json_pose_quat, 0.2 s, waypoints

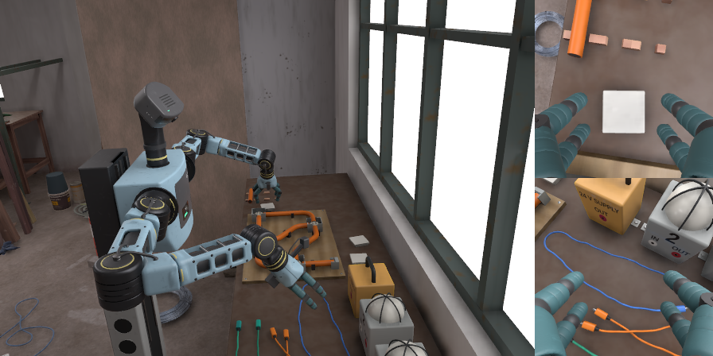R 460 -301 170, 49 28 -82, 50 -87 0, 80, tips 19 -48 131, 19 48 131, -19 48 131, -19 -48 131. L 362 577 58, -5 37 -93, 99 14 0, 74, tips 19 45 131, 19 -45 131, -19 -45 131, -19 45 131. Base. Camera 391 -1237 832, -1 94 -35, 100 -1 -6
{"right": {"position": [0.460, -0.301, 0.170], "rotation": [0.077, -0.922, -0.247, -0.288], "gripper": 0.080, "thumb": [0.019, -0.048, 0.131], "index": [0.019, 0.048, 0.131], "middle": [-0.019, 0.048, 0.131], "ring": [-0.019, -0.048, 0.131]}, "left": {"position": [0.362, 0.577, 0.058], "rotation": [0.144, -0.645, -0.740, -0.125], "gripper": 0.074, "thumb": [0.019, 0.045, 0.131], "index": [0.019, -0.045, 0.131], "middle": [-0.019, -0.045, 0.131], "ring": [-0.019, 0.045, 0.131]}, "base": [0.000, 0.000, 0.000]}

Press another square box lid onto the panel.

{"right": {"middle": [-0.019, 0.049, 0.131]}, "left": {"position": [0.362, 0.577, 0.036], "rotation": [0.143, -0.646, -0.739, -0.125], "gripper": 0.059, "thumb": [0.019, 0.036, 0.131], "index": [0.019, -0.031, 0.131], "middle": [-0.019, -0.030, 0.131], "ring": [-0.019, 0.031, 0.131]}}
